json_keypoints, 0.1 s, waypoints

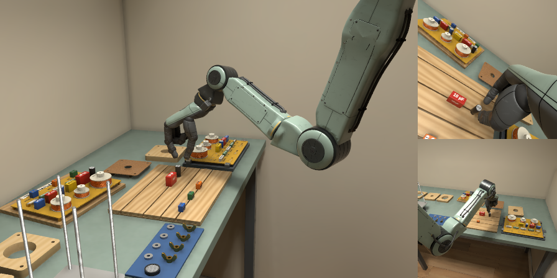R 613 -119 89, 1 0 -100, 100 5 1, 7, tips 19 38 149, 21 75 150, 8 52 89, -13 48 80. Camera 57 906 503, 39 -87 -30, -91 -41 -1
{"arm": {"points": [612.1, -118.7, 208.7, 599.7, -119.8, 88.6, 626.4, -118.4, 88.8], "thumb": [19.2, 37.8, 148.6], "index": [20.8, 75.1, 150.3], "middle": [8.2, 52.2, 89.1], "ring": [-13.3, 48.5, 79.6]}}

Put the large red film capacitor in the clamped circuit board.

{"arm": {"points": [614.4, -86.1, 207.6, 603.4, -86.9, 87.3, 630.6, -86.1, 87.9], "thumb": [19.3, 37.6, 148.7], "index": [20.1, 76.3, 150.3], "middle": [8.1, 52.2, 89.0], "ring": [-13.3, 48.5, 79.7]}}
